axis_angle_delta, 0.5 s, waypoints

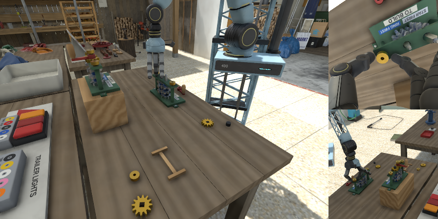R 335 -411 134, 0 0 -100, 93 37 0, 37, tips 0 -32 176, 30 122 160, 0 29 178, -30 123 159. Base. Camera 1179 -36 436, -79 -31 -52, -36 93 -2

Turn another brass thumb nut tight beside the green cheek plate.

position: 0.0 0.0 0.0; rotation: 0.00 0.00 -1.00 2.5; gripper: 2.2; thumb: 0.0 0.5 0.0; index: 0.0 0.3 -0.3; middle: 0.0 -1.0 0.0; ring: 0.0 0.2 -0.2
base: 0.0 0.0 0.0
